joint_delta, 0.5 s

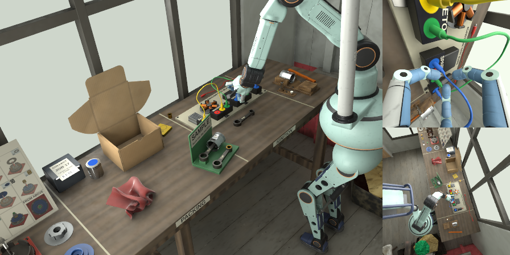R joints -42 37 121 88 -47 -20, 447 193 90, 63 -35 -69, 57 -40 72, 26, tips 0 -21 133, 18 11 133, -19 11 133. Torso joints 300. Base. Camera -496 1326 947, 62 -53 -58, -70 -70 -11

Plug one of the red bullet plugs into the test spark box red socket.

R478422464609425682501t500500500i500500500m500500500 B500500500
